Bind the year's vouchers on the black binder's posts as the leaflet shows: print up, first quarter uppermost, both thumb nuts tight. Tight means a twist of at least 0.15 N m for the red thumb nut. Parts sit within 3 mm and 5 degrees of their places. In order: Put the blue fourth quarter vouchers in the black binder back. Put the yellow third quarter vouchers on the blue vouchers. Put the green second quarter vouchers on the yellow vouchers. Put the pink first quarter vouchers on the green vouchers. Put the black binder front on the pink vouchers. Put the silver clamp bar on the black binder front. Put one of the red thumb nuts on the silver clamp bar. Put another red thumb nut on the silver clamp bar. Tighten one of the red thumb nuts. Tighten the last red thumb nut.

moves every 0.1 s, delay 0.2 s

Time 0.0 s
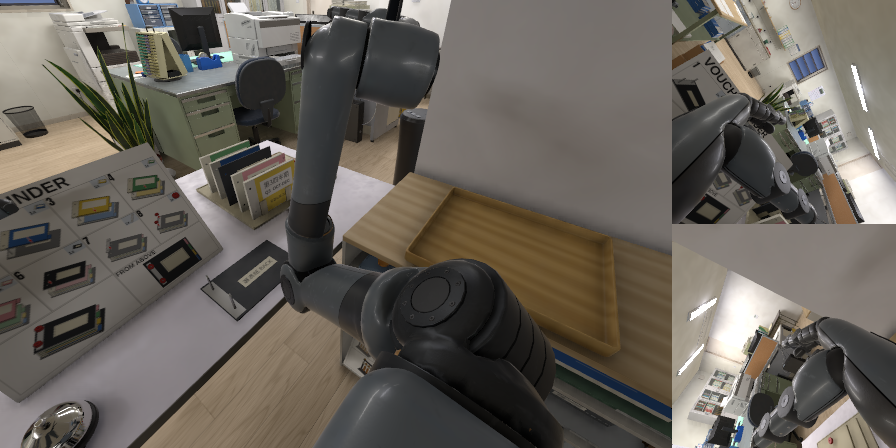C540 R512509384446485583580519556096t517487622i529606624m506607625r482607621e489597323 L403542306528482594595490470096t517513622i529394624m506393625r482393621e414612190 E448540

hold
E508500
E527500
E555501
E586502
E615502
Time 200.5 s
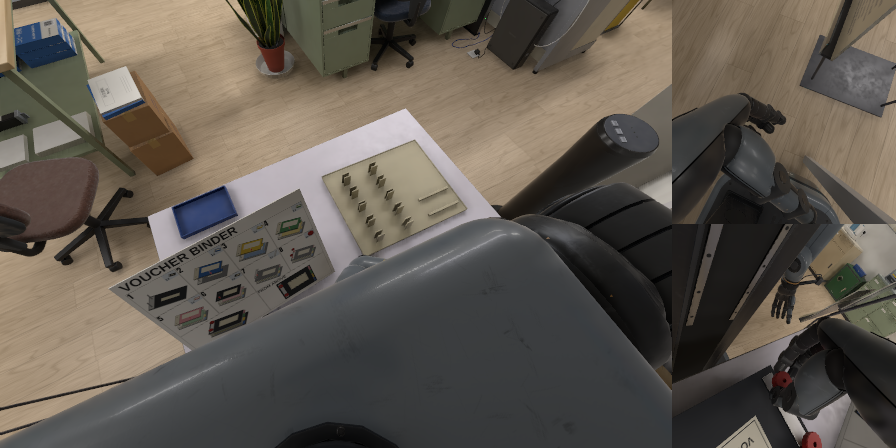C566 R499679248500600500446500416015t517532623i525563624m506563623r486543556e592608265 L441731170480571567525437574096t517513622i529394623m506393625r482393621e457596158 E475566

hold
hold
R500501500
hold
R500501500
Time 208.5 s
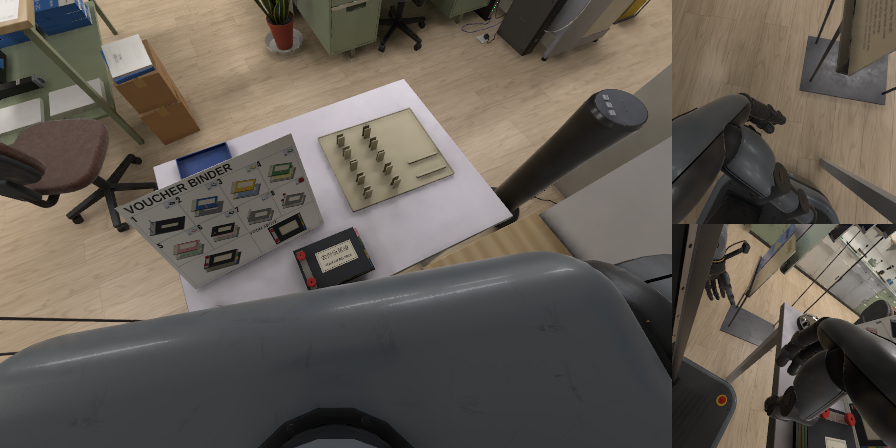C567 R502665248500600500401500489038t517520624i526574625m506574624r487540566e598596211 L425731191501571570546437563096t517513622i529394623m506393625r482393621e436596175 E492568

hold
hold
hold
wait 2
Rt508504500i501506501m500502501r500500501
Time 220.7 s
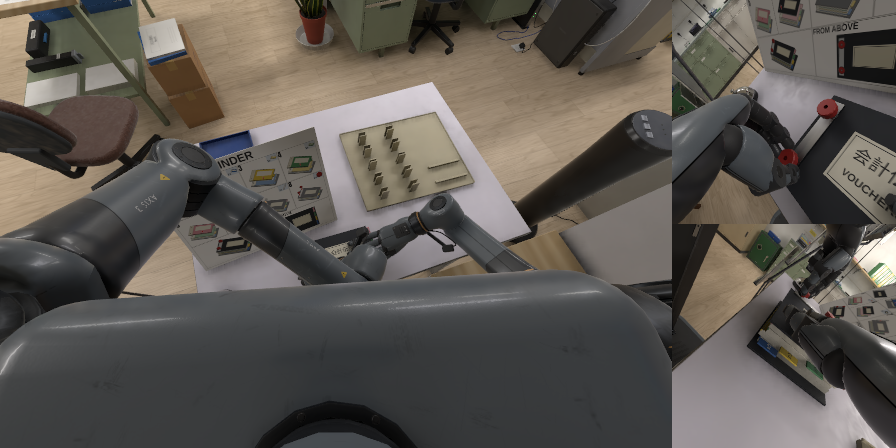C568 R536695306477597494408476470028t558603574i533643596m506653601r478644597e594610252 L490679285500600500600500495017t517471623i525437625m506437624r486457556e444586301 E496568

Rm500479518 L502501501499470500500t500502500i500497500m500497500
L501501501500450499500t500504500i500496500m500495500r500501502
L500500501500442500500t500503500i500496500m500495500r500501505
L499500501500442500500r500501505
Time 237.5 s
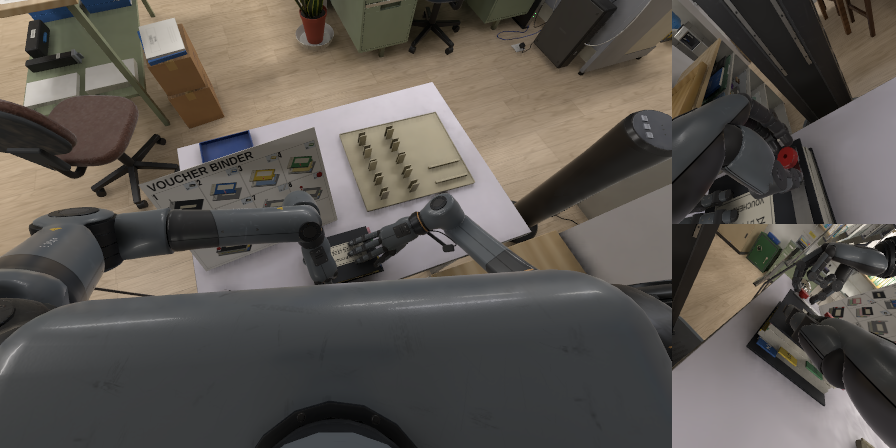C568 R536695306476597494408476470028t558603574i533643596m506653601r478645597e594610252 L489679285499600500445500583030t517476624i526430625m506430625r487460566e408594279 E496568

Ri499500498m500477519 L500500498501443499500m500505500
Ri500500501m500476520 L501499498501460499500t500495500i500505500m500505500
Ri500500503 L501499500501484499500t500497499i500501500m500502499
Ri500501502 Lt501488496i500505498m500507496r500500498
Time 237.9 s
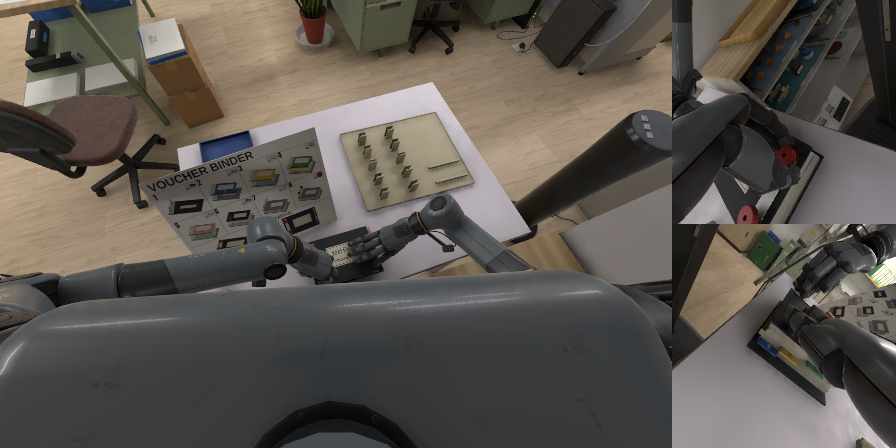C568 R537695306477597494408476470028t558603574i533642593m506653600r478645597e594610252 L489679284500600499401500514022t517471624i525433625m506432625r487460566e394596255 E496568

Lt502480493i499509497m500512495r500500497
Ri500499502m500475520 L500500502501518500500t502479492i499510497m500513495
Ri500499502m500475521 L501500502501541500500t502477491i499511497m500514495r500500497e510489555
L502500503500555500500t502477490i499513496m500515494r500500497
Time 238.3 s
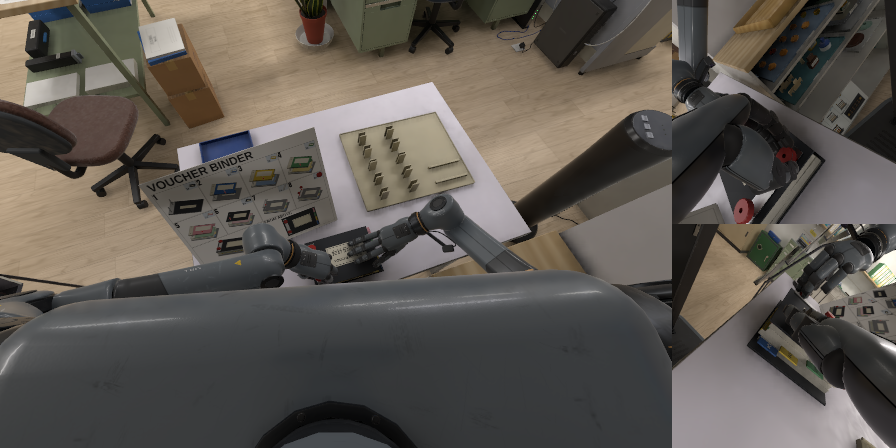C568 R537695306477597494408476470029t558603574i533644595m506653600r478645597e594610252 L489679284500600500401500511015t517466622i525436624m506434624r487460564e393597249 E496568

Ri500499502m500475521 L502500503499559500500i499512496
Ri500498502 L502500503499560500500t502478491i499511497m500514495r500500497
Ri500499501 L503499502499559500500t502479492i499510497m500513495
L503499501499559500500t501480492m500512495r500499497
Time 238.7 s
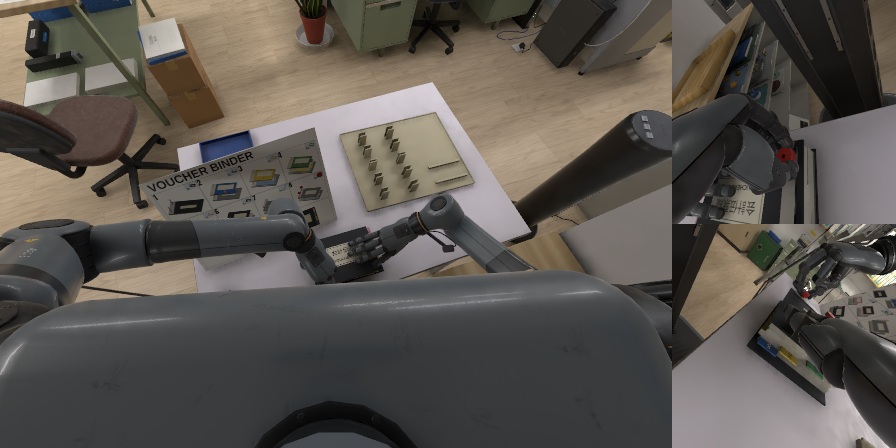C568 R537695306477597494408476470029t558603574i533644595m506653600r478645597e594610251 L489679285500600501439499579014t518466622i525436624m506434624r487460561e401593274 E496568

Ri500498502 L503500500499560500500t501481493i499509497
L503500500499559500500t501483494i499508498m500510496r500499498
Ri500498503 L503500499500559500500t500484494i499507498r500499499
Ri500498503 L503500498500559500500t500484495r500499499
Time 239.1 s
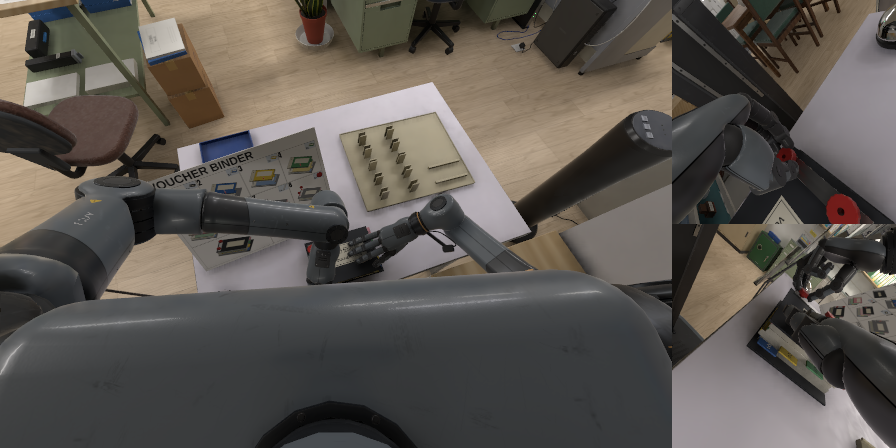C568 R537695306477597494408476470028t558603574i533643595m506653601r478645597e594610251 L490679285500600500524500597015t518467622i525436624m506435624r487459558e420592291 E496568

L502500498500559500500m500509497r500499499
Ri499496504m500474521 L502500498500559500500t500484495
L502500498500559501500t500484495i500506498
Ri500497503 L501500498500542501500t500485495
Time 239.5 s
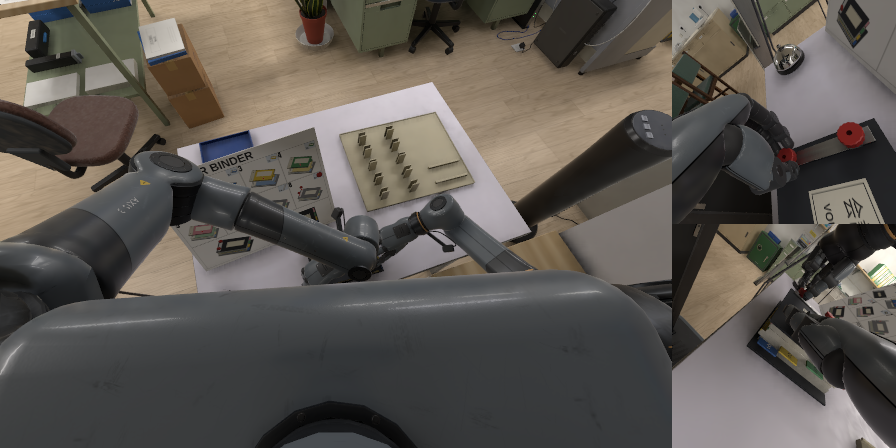C568 R536695306477597494408476470028t558603574i533643596m506653601r478645597e594610252 L490679285501600500590499544015t518467623i525436624m506435624r486458557e437589299 E496568

Ri500498502m500474521 L500501498499518500500
hold
hold
Lt500490497i500504499m500506498
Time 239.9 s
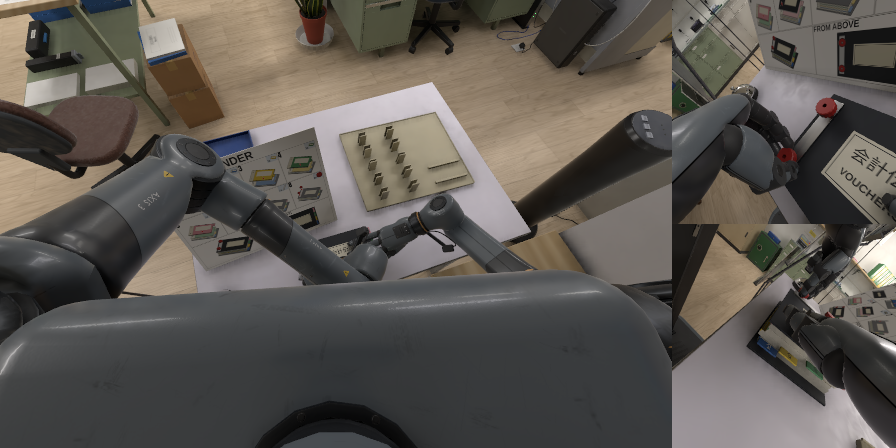C568 R536695306477597494408476470028t558603574i533643596m506653601r478645597e594610252 L491679285500600500600500496015t518467623i525436624m506435625r486457556e445584302 E496568

Lt500498500i500501500m500501500
Lt500501500i500499500m500499500
Ri500497503 Lt500501500i500498500m500498500
Lt499502500i500498500m500498500
Lt499502500i500497500m500497500
Lt499503500i500496500m500497500
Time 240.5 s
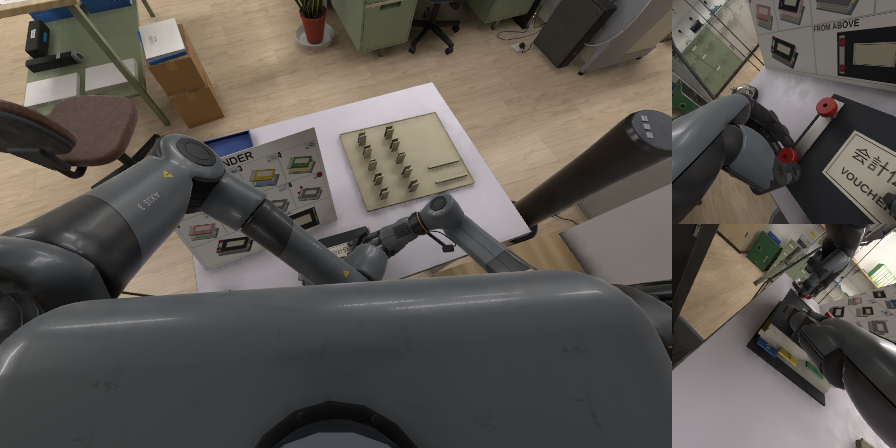C568 R536695306477597494408476470028t558603574i533643596m506653601r478645597e594610252 L491679284500600500600500496019t518470623i525434624m506433625r486457556e445584302 E496568

Lt500503500i500497500
Ri500497503 L501500501i500500499
Rm500475521 Lt500503500i500501500r500501504
Ri499497504 Li500500501r500501505
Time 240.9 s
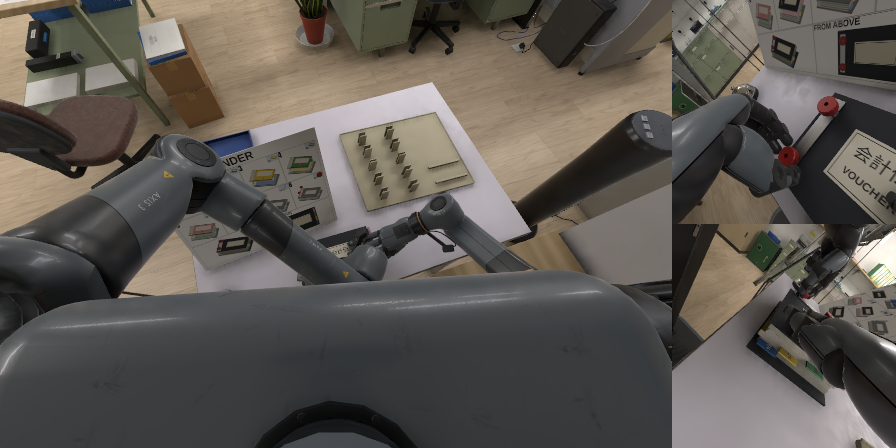C568 R536695306477597494408476470028t558603574i533642596m506653601r478645597e594610252 L491680284500600500600500496026t518473623i526431624m506430625r486457556e445585302 E496568

Ri500498503 Lt499503500i500499501r500501505
Ri499497504 L500500501500493500500r500501506
Ri500497503m500476520 L500500502500471500500r500501505
L499501502500451501500i500499500r500501504
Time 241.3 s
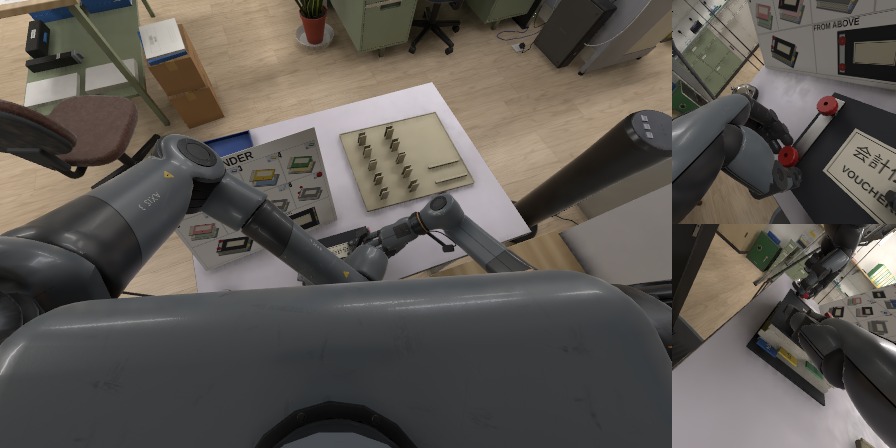C568 R536695306476597494408476470028t558603574i533643597m506653602r478645597e594610252 L491679284500600500600500497029t517475623i526431625m506430625r487459561e445585302 E496568

L498501502500443501500
L498500502500442500500r500500501
L499500501500442500500
Ri500498503m500477519 L499500501500442500500
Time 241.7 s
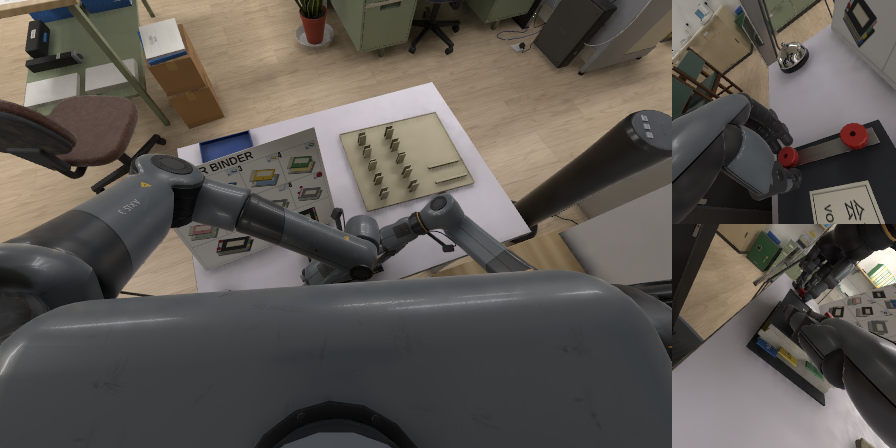C568 R536695306476597494408476470028t558603574i533642597m506653602r478645597e594610252 L490679285500600500576500565030t517476623i526430625m506430625r487460566e437589298 E496568

L499500501500442500500e457504479
L499500501500442499500
L498500501500443499500
Ri499497503 L498500500500442500500
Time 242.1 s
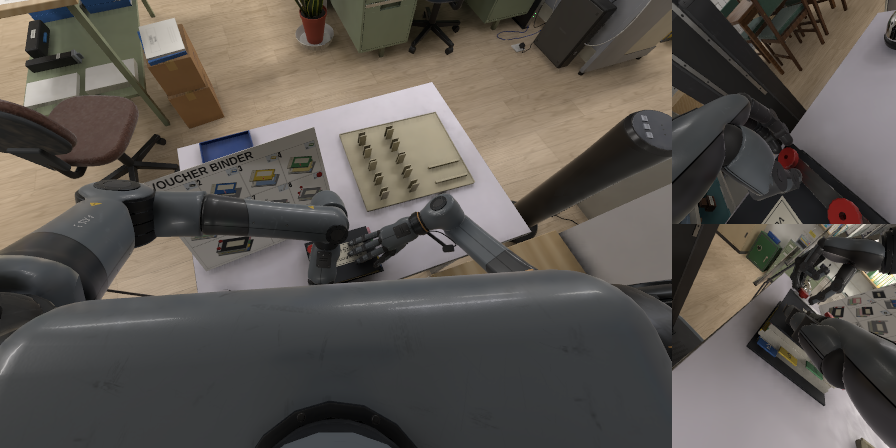C568 R537695306476597494408476470028t558603574i533643597m506653602r478645597e594610252 L490679285499600501497499600030t517476623i526430625m506430625r487460566e420593290 E496568

L499501499500442500500
L499501499501443499500t500497500i500504500m500505500
Ri500498502 L500500499501443499500t500496500i500505500m500506500
L501499498501450499500t500496500
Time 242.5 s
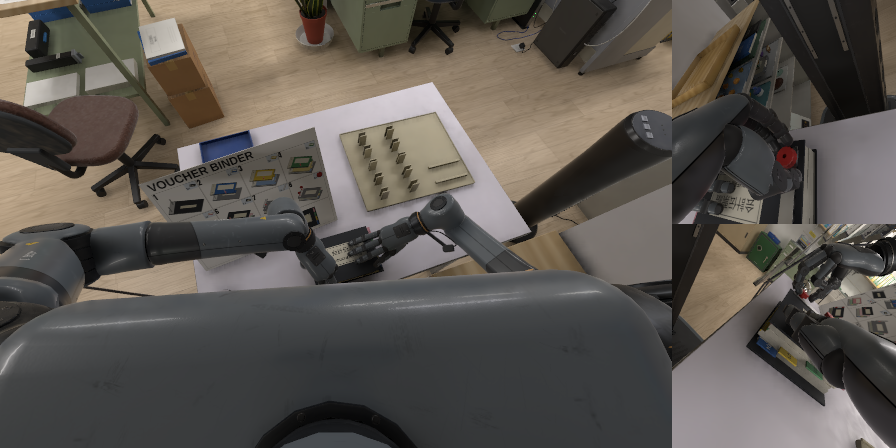C568 R537695306476597494408476470028t558603574i533642597m506653602r478645597e594610252 L489679285499600500421499561030t517476623i526430625m506430625r487460566e401594273 E496568

L501499499501472499500t500496500i500499500m500500499
Lt500497500i500498500
Rm499477518 Lt500497500i500498500m500500499
L501500501501508500500i500503499m500504499
